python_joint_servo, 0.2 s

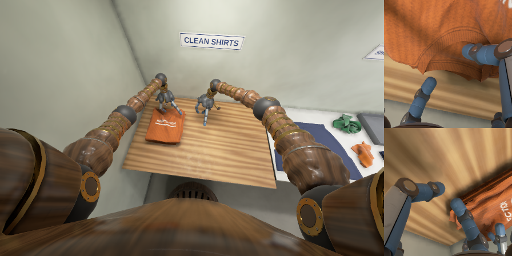R joints 13 64 -97 45 96 -64 -74, 774 -10 933, -14 31 -94, -19 93 33, 20, tips 0 -20 179, 146 0 157, 0 20 179, -146 0 158. L joints 25 52 -63 46 49 -85 -18, 802 275 926, -9 -4 -99, -84 53 6, 66, tips 0 43 179, 146 0 157, 0 -43 179, -146 0 158. Torso joints 592. Base. Head 5 60. Camera 107 7 1820, 49 4 -87, 9 -100 0
right.servo_j([0.229, 1.119, -1.686, 0.793, 1.676, -1.125, -1.296])
right.gripper.move(0.020)
right.move_thumb(0.000, -0.020, 0.179)
right.move_index(0.146, 0.000, 0.157)
right.move_middle(0.000, 0.020, 0.179)
right.move_ring(-0.146, 0.000, 0.158)
left.servo_j([0.438, 0.911, -1.094, 0.797, 0.858, -1.476, -0.306])
left.gripper.move(0.066)
left.move_thumb(0.000, 0.043, 0.179)
left.move_index(0.146, 0.000, 0.157)
left.move_middle(0.000, -0.043, 0.179)
left.move_ring(-0.146, 0.000, 0.158)
torso.move(0.592)
base.move(0.000, 0.000, 0.000)
head.move(0.086, 1.047)

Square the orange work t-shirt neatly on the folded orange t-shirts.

right.move_thumb(0.000, -0.021, 0.179)
right.move_index(0.145, 0.000, 0.157)
left.servo_j([0.435, 0.912, -1.093, 0.791, 0.859, -1.473, -0.308])
left.move_thumb(0.000, 0.043, 0.180)
left.move_ring(-0.145, 0.000, 0.158)
